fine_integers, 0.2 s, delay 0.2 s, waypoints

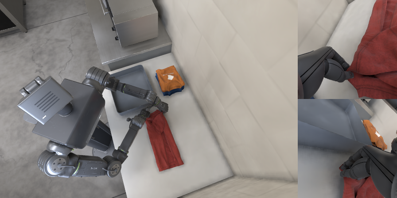R 282 218 40, 1 0 -100, -1 100 0, 0, tips 13 31 106, 19 42 106, 5 43 107, -10 38 102, -24 40 92. L 408 292 39, -1 0 -100, -100 4 1, 0, tips 11 -31 105, 15 -42 105, 2 -42 106, -11 -38 102, -23 -40 92. Base. Camera 492 -98 1208, -17 36 -92, 95 32 -5
28225,21831,4043,-149,31327,-26,0,1279,3091,10616,1924,4218,10557,470,4306,10672,-1029,3817,10245,-2354,3961,9193,40773,29199,3861,21659,-22637,-92,0,1100,-3109,10498,1482,-4222,10531,195,-4196,10559,-1077,-3780,10245,-2342,-3977,9161,0,0,0

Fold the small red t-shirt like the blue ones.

30463,18368,9043,-157,31360,-79,0,1507,6061,9330,1579,2846,9962,385,3419,10223,-1026,3799,10238,-2350,3956,9192,42688,26683,8861,21124,-23174,-4,0,1515,-5613,9414,1637,-2925,9946,384,-3502,10189,-1076,-3821,10208,-2334,-4059,9159,15,-12,-2
